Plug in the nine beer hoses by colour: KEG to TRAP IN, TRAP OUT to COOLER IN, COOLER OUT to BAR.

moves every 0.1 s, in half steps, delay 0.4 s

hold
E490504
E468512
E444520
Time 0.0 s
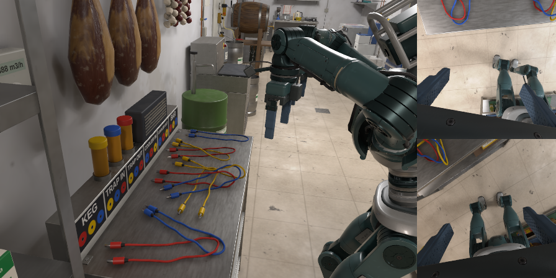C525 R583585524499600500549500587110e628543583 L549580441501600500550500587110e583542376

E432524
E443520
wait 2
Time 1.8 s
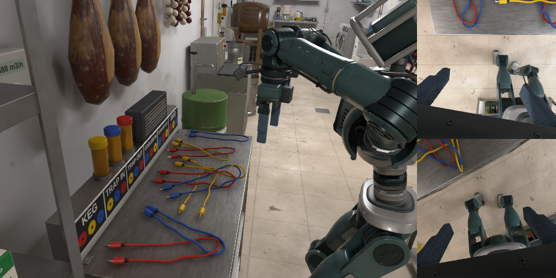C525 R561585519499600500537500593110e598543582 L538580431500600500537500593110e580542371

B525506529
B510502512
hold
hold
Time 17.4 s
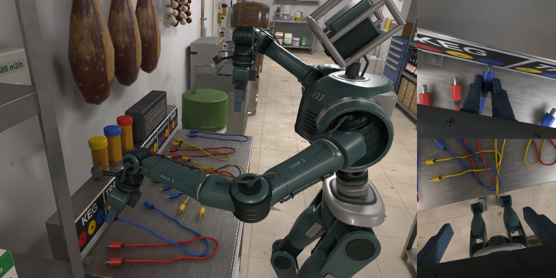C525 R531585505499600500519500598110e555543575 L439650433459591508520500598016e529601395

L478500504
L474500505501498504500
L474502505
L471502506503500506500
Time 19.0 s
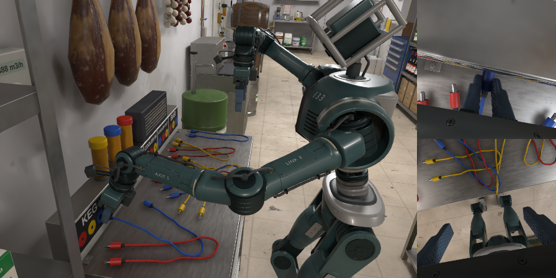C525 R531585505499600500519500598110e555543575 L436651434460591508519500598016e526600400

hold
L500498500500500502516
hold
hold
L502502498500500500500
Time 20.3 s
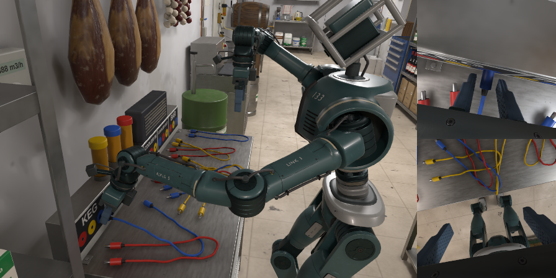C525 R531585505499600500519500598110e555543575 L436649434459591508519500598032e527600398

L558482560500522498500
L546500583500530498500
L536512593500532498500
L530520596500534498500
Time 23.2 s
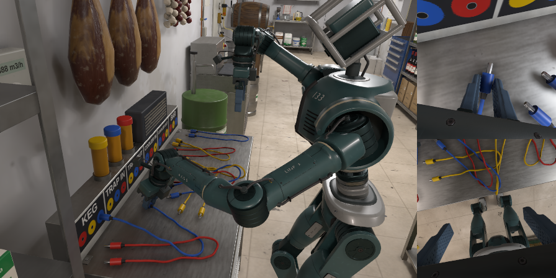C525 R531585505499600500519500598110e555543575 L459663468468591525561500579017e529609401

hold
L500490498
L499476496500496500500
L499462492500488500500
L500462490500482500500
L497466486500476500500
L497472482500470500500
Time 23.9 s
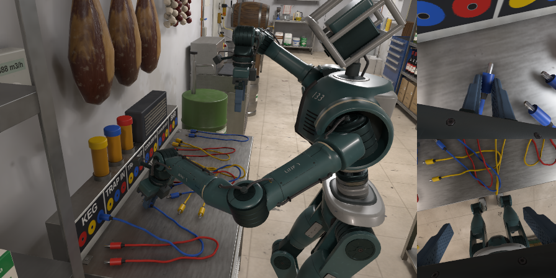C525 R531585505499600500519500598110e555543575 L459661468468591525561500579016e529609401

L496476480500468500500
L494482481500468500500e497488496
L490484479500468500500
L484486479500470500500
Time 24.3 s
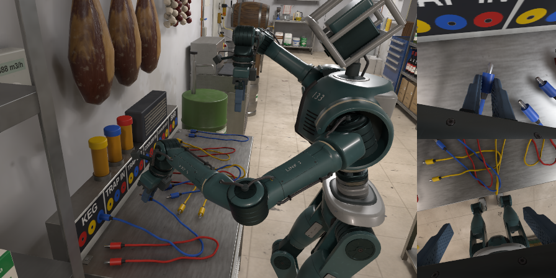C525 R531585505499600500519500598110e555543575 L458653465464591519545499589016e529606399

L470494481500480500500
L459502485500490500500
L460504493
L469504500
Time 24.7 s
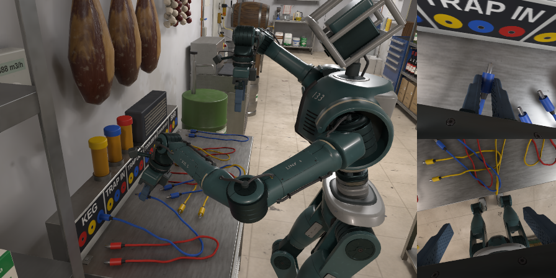C525 R531585505499600500519500598110e555543575 L456650461460591510523499597016e528604399

L484502501
hold
hold
L500500500
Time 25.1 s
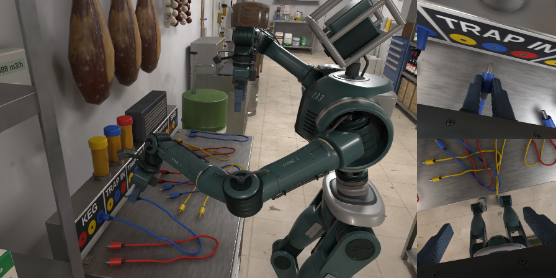C525 R531585505499600500519500598110e555543575 L449650459460591508519499598016e526603403

L498500500
L491498504
L485498505
L485498505
L486498503
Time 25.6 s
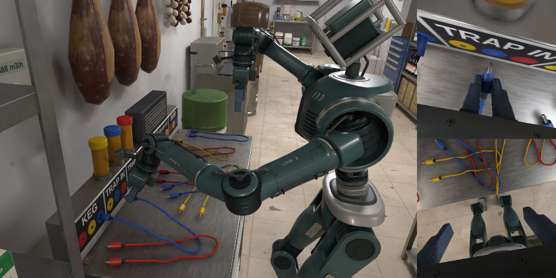C525 R531585505499600500519500598110e555543575 L447650459460591508519499598016e526603404

L488498502
L490500502
L490500502
L490498502
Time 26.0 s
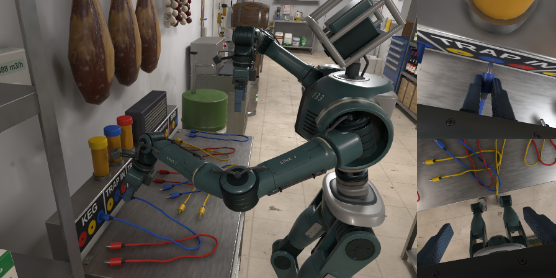C525 R531585505499600500519500598110e555543575 L444650459460591508519500598016e524602407

L492498501
hold
hold
L488500502
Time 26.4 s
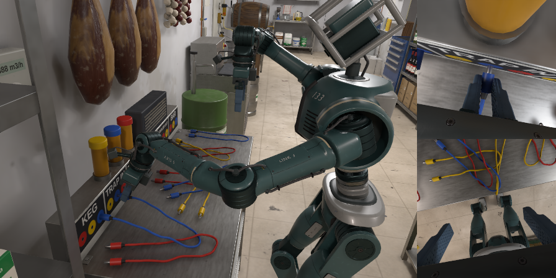C525 R531585505499600500519500598110e555543575 L443650460461592508519499598016e524602409

L480500504
L476500504501500504500
L474502503501500506500
L470502504
L468502504
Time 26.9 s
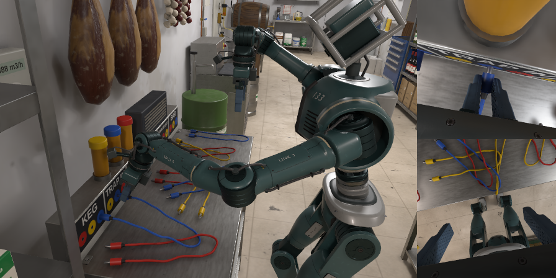C525 R531585505499600500519500598110e555543575 L442650460461592508519499598016e523602411

L468502504
L470502504501500508500
hold
L472502503
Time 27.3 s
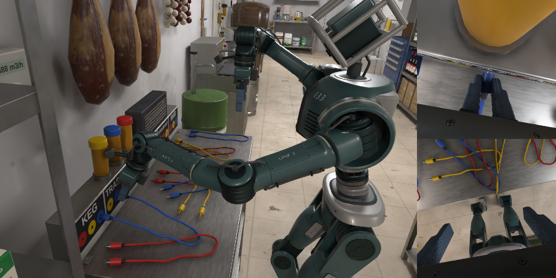C525 R532585505499600500519500598110e555543575 L440650460461592508519500598016e522601413

L480500502501500506500
L490500500501500504500
L496500501
L500500500500500502500
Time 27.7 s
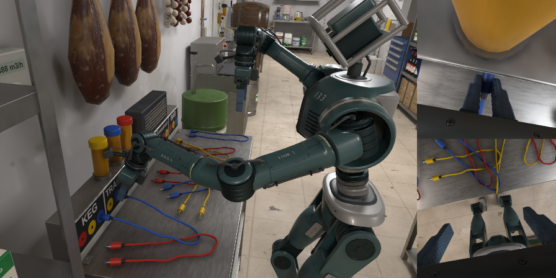C525 R532585504499600500519500598110e555543575 L440651460461592508519500598016e522601413

hold
hold
L500498500500500500516
hold
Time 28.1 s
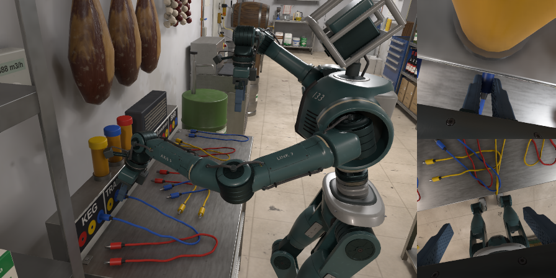C525 R531585505499600500519500598110e555543575 L440651460461592508519500598016e522602412

L500500500
hold
L502498500
L506484499
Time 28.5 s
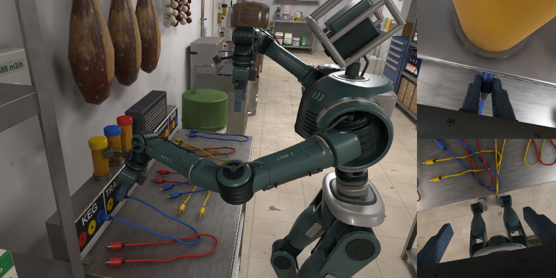C525 R531585505499600500519500598110e555543575 L440650460461592508519500598026e523601412

L514464497
L528446495e504478467
L540442486
L543454459500492500500
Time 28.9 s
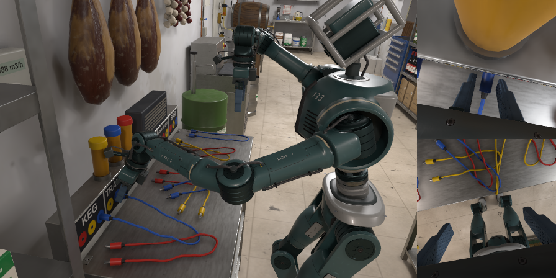C525 R531585505499600500519500598110e555543575 L440650460461592508519500598032e523601411

L536472432500484500500
L516492412500478498500
L496506403500476498500
L485518401500476498500
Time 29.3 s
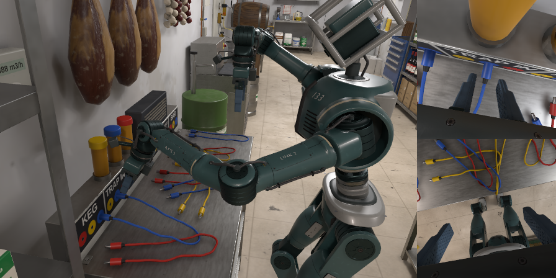C525 R531585505499600500519500598110e555543575 L445640459460591508519500598032e524598405

L482526406500476500500
L484538415500478500500
L487548431500482500500
L490550457500488500500e510508490
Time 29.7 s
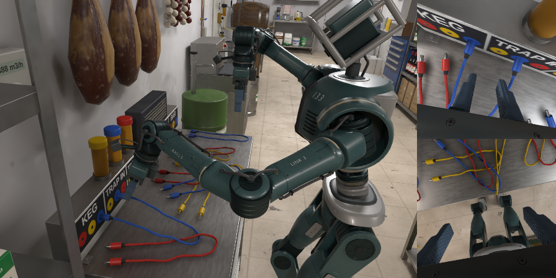C525 R531585505499600500519500598110e555543575 L449636441460591502504500600032e529597393

L494546479
L499526492
L500510500
hold
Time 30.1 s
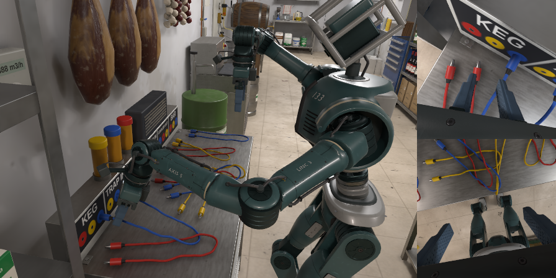C525 R531585505499600500519500598110e555543575 L446646422460592495487500599032e533600387

hold
hold
hold
L500514500
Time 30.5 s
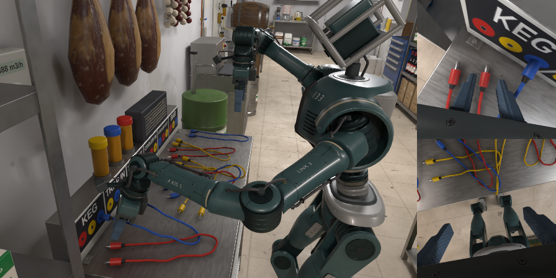C525 R531585505499600500519500598110e555543575 L445651420460592494486500599032e534601387

L500528500
L500538500500500502500
L500538498
L500534498
L500528500
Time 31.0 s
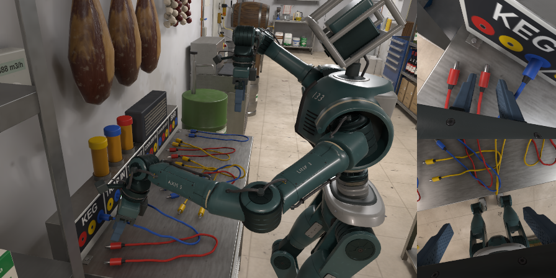C525 R531585505499600500519500598110e555543575 L445653420460592494486500599032e534601388

L500522502
L500516500
hold
hold
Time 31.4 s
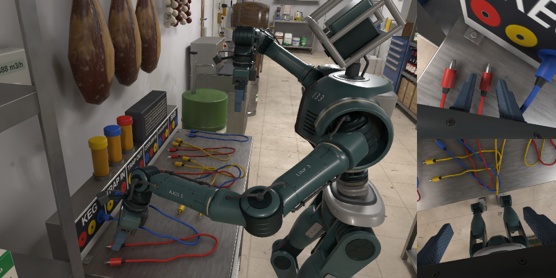C525 R531585505499600500519500598110e555543575 L445660420459591495486500599032e534604388

L500502500500500500468
hold
hold
hold
hold
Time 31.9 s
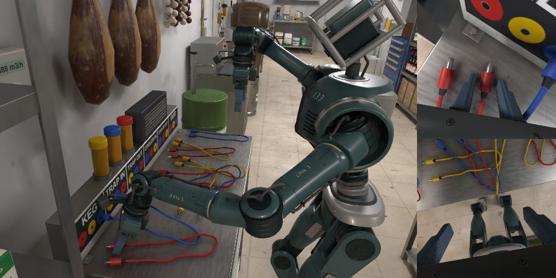C525 R531585505499600500519500598110e555543575 L446663420459591495486500599032e535606389

hold
hold
hold
L500486500
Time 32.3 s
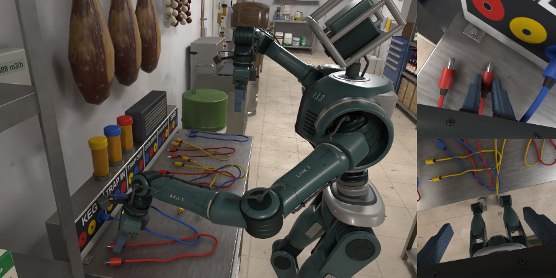C525 R531585505499600500519500598110e555543575 L446663420459591494486500599016e535606389

L500466500
L502442500
L509428502
L518424521500504498500
L527430546500510498500
L534452571500514500500e493484503
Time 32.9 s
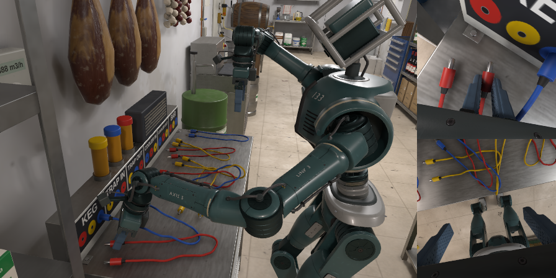C525 R531585505499600500519500598110e555543575 L446660420459591495486500599016e534604388

L537472591500518500500e490492512
L539488600500520500500e484500523
L540496602500520500500
L536500603500520498500
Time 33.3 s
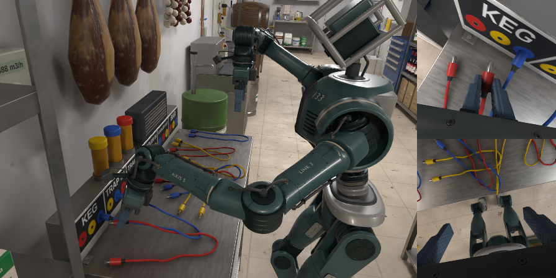C525 R531585505499600500519500598110e555543575 L450643427459591497491500600016e534599386

L529506602500520500500
L510518596500518500500
L487532584500514500500
L463538554500508500500
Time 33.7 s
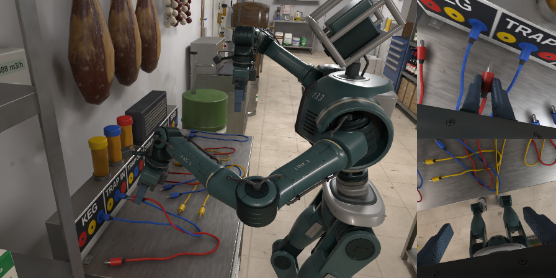C525 R531585505499600500519500598110e555543575 L458640449459591503506500600016e530600393

L452538525
L455528508
L464516505
L480504502
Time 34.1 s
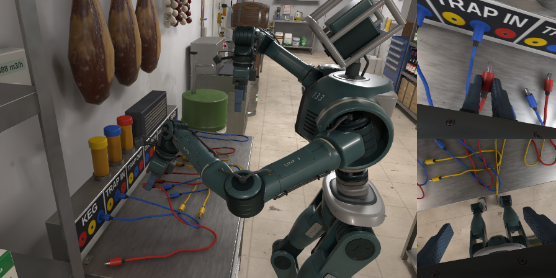C525 R531585505499600500519500598110e555543575 L459645468460591507518500598016e525603406

L492500500
hold
hold
L493498503
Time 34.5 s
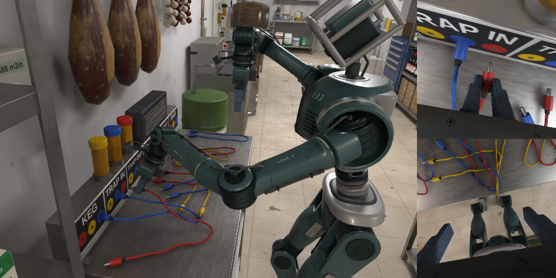C525 R531585505499600500519500598110e555543575 L450651471460591507518500598016e523604412

L486498503
L486498503
L488498502
L488498502
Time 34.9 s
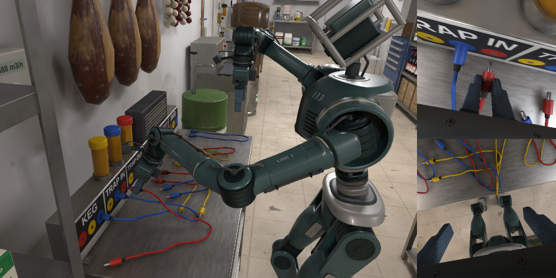C525 R531585505499600500519500598110e555543575 L449650471460591507518500598016e523604412

L488500502
L491500504
L490498502
hold
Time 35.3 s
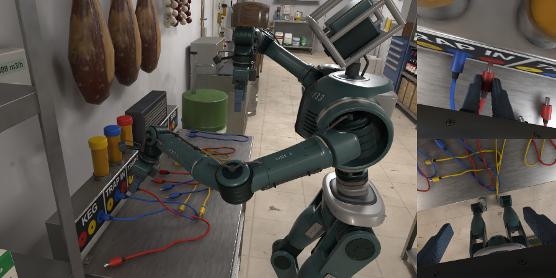C525 R531585505499600500519500598110e555543575 L447650471460591507518500598016e523603414

hold
L486500503
L478500504
L474500505503500504500
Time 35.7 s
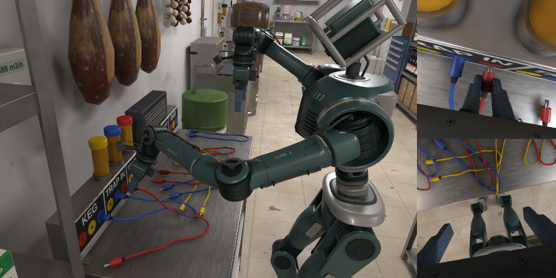C525 R531585505499600500519500598110e555543575 L445650471461592507518500598016e522602416

L474500505503500506500
L471502506
L466502504501500508500
L464502505
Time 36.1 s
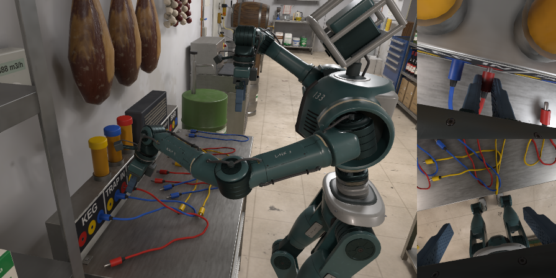C525 R531585505499600500519500598110e555543575 L444650472461592507518500598016e522602418

L462502505
hold
hold
L480500504e495492497
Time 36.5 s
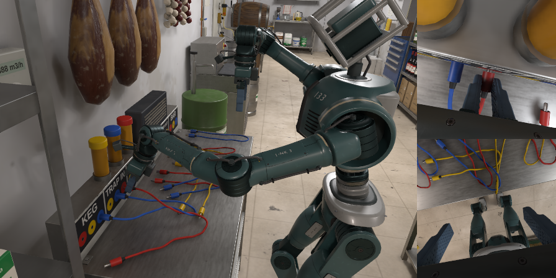C525 R532585504499600500519500598110e555543575 L443650472461592507519500598016e521602420

L488500502501500506500e500494490
L494498501501500504500
L500498500500500502500
hold
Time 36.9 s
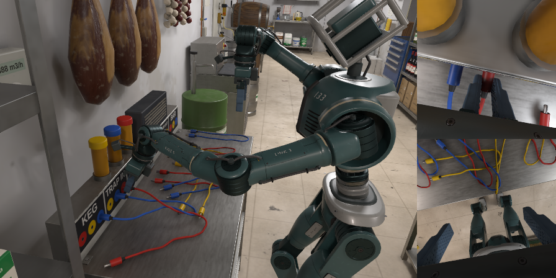C525 R532585505499600500519500598110e555543575 L443650472461592507519500598016e521601420

hold
hold
L500498500502500500516
hold
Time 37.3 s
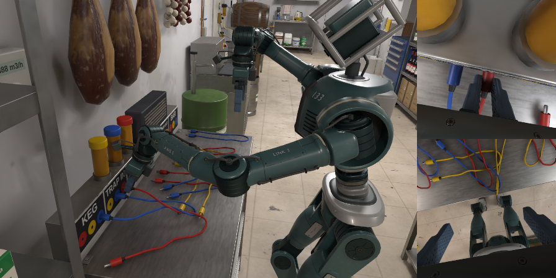C525 R531585505499600500519500598110e555543575 L443650472461592507519500598016e521601418

hold
hold
L504492499
L508474499
L520454496
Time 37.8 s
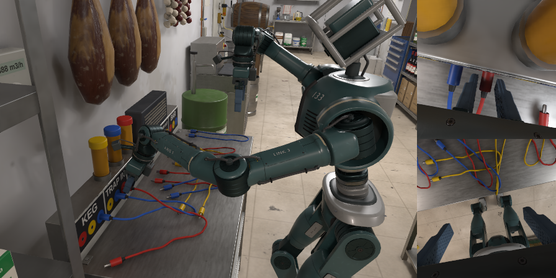C525 R531585505499600500519500598110e555543575 L443650472461592508519499598032e521601418

L537442493
L546446473498494500500
L540462442498484500500
L527482416500474500500
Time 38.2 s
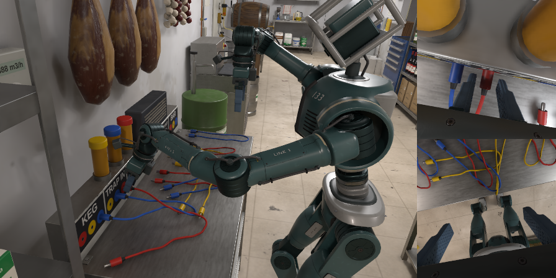C525 R531585505499600500519500598110e555543575 L443648472461592508519499598032e521600417

L514498400502468500500
L503504398500466500500e524496443
L495506397500466500500e521492451
L491506400500464500500
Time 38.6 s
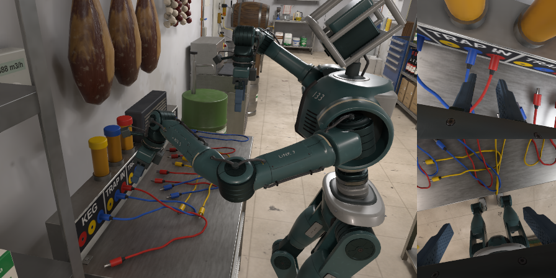C525 R531585505499600500519500598110e555543575 L451636465460591505513500599032e523598407

L491512398500464500500
L491516398500466500500
L491520400500466500500
L492528406500468500500
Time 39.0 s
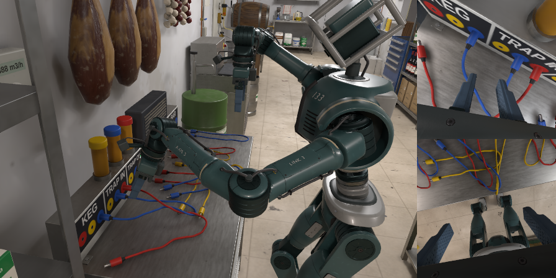C525 R531585505499600500519500598110e555543575 L453636443459591496489500599032e528598394

L492538416500470502500
L494544434498476502500
L497546462498486500500
L499534482
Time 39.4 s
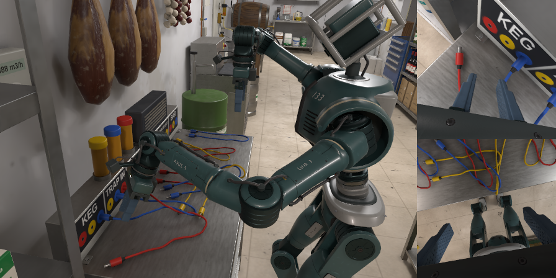C525 R531585505499600500519500598110e555543575 L451640421462591485463500593032e533598387

L499516494e500498498
L500502500500500500500
hold
hold
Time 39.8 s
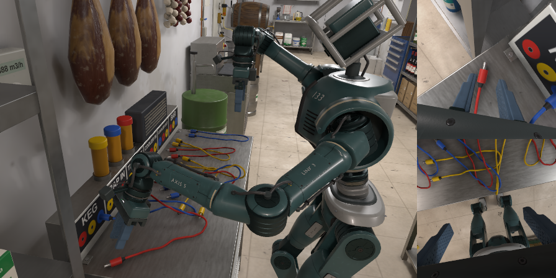C525 R531585505499600500519500598110e555543575 L450649407465591478447500585032e536601384

hold
L498514500
L496530499502502500500
L498540498502504498500
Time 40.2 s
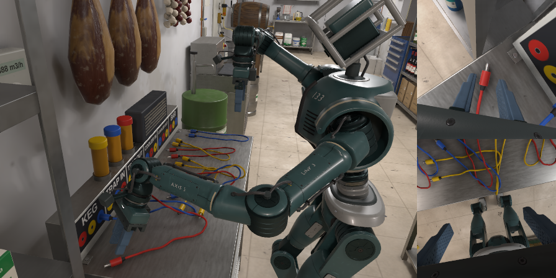C525 R531585505499600500519500598110e555543575 L450651406465591478447500585032e536600384

L498538498
L498534500500502500500
L498530500
L500522500
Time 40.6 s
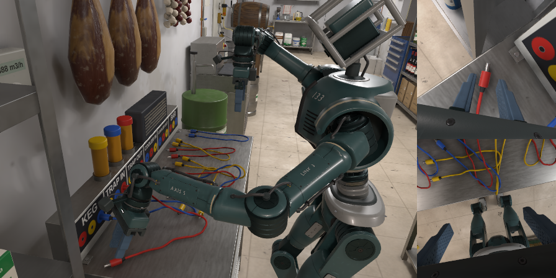C525 R531585505499600500519500598110e555543575 L449656406465591479448500585032e536602385

L500516500
hold
L500504500
hold
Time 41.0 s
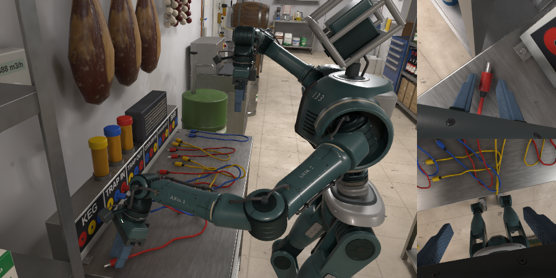C525 R531585505499600500519500598110e555543575 L449662406465591479449500586032e536605386

L500504500500500500468
hold
hold
hold
hold
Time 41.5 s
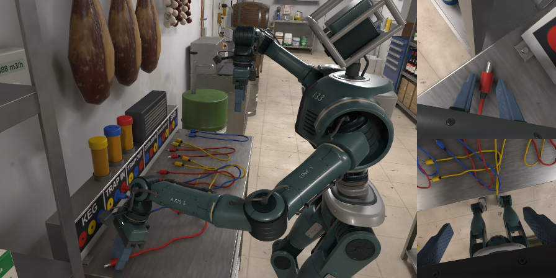C525 R531585505499600500519500598110e555543575 L449663406465591479449500586031e536605386

hold
hold
hold
L500488502502504500500
L500472502502510500500
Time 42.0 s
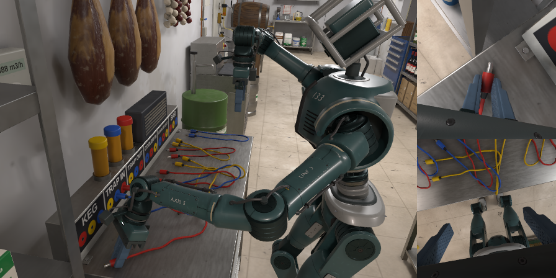C525 R531585505499600500519500598110e555543575 L449663406465591479448500586016e536605386

L500464500500516500500
L502466502500524500500
L500470502500530500500
L500476502500534500500
L503482504500536498500
